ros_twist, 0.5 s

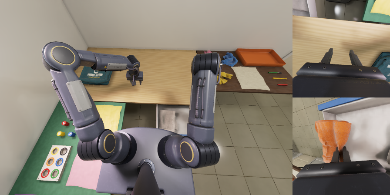R 309 -412 766, 0 -40 -92, 0 92 -40, 10. L 512 105 933, 14 0 -99, -1 100 0, 54. Base. Head 3 60. Camera 40 3 1545, 49 3 -87, 5 -100 0

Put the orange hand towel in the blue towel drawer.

right_twist: {linear: {x: 0.000, y: 0.056, z: -0.053}, angular: {x: -0.18, y: -0.01, z: 0.01}}
right_gripper: {position: 0.005}
left_twist: {linear: {x: 0.000, y: 0.000, z: 0.000}, angular: {x: 0.00, y: 0.00, z: 0.00}}
left_gripper: {position: 0.054}
cmd_vel: {linear: {x: 0.000, y: 0.000}, angular: {z: 0.000}}
head: {pan: 0.00, tilt: 0.00}
